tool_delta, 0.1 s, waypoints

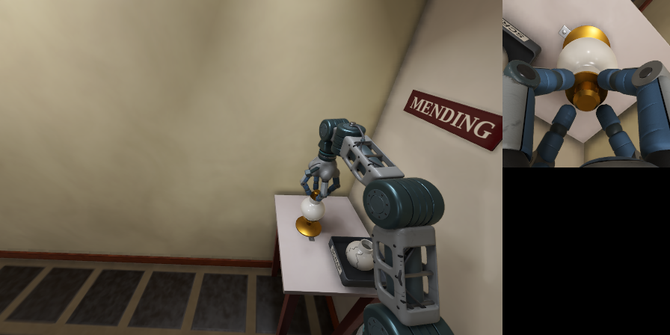R 262 487 546, 0 100 0, 11 0 99, 42, tips 0 -30 157, 30 0 157, 0 30 157, -31 0 157. Base. Camera 698, 0 56 83, 100 0 0

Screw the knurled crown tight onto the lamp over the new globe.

R500501502500500446501t500500500i500500499m500500499r500500500 B500500500
